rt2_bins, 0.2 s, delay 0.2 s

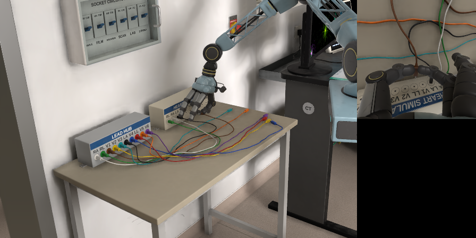R 699 -305 51, 19 20 -96, 45 85 26, 4, tips 0 -16 157, 30 95 176, 0 12 160, -30 95 176. Base. Camera 260 1490 799, 27 -88 -38, -96 -27 -6

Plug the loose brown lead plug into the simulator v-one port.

0 138 126 123 127 127 130 255 128 128 128 128 128 128 128 128 128 128 128 128 128 128 128
